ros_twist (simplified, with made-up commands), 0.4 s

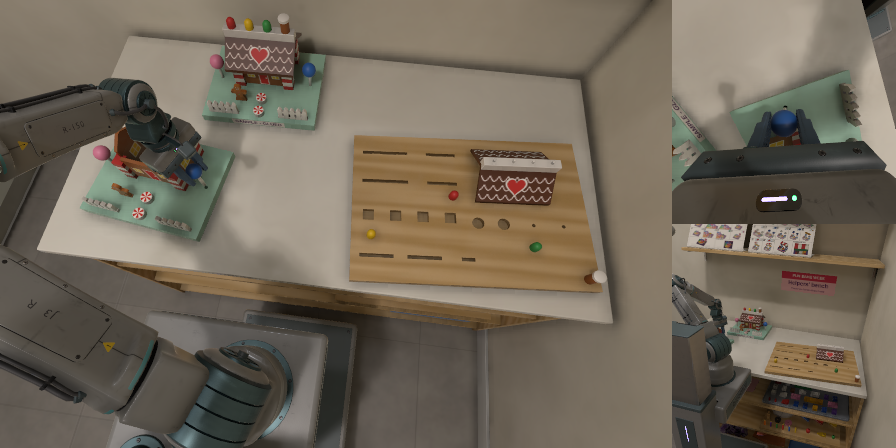R 474 215 95, -6 -15 -99, -93 38 -1, 34. Base. Camera 144 -149 797, 34 5 -94, 13 -99 0

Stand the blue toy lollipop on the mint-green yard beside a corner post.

twist: {linear: {x: -0.001, y: -0.001, z: -0.036}, angular: {x: -0.02, y: 0.01, z: 0.00}}
gripper: {position: 0.024}
cmd_vel: {linear: {x: 0.000, y: 0.000}, angular: {z: 0.000}}
